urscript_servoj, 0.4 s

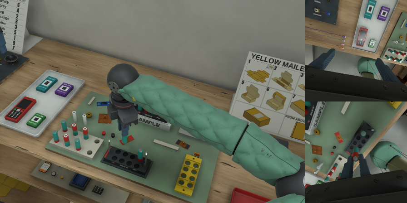R joints 109 35 -94 111 -74 90 -61, 683 -46 978, 1 0 -100, -69 -73 -1, 16. L joints 104 61 -75 94 99 -116 35, 748 476 1113, 0 0 -100, 0 -100 0, 110. Torso joints 480. Camera 122 -286 1689, 70 19 -69, 33 -94 7
servoj([1.8957, 0.6110, -1.6427, 1.9340, -1.2953, 1.5774, -1.0705]) # right
rq_move(217) # right
servoj([1.8073, 1.0731, -1.3167, 1.6345, 1.7211, -2.0160, 0.6102]) # left
rq_move(0) # left
set_torso([0.480])

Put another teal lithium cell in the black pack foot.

servoj([1.8355, 0.6596, -1.6931, 1.9666, -1.3766, 1.5264, -1.0955]) # right
rq_move(254) # right
servoj([1.8067, 1.0747, -1.3167, 1.6342, 1.7210, -2.0153, 0.6085]) # left
